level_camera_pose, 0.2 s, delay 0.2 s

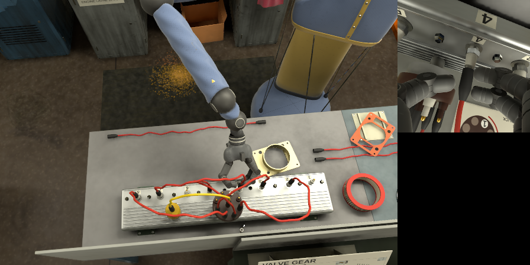R 121 1227 326, 7 68 -73, 95 19 27, 23, tips 0 -23 159, 15 22 160, -15 22 160. Base. Camera 1350, -3 91 41, 100 3 0
R530807332507568427595519527023t500500500i500500500m500500500 B500500500

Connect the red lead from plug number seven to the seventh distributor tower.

R530807332501583444592521533023i500501500
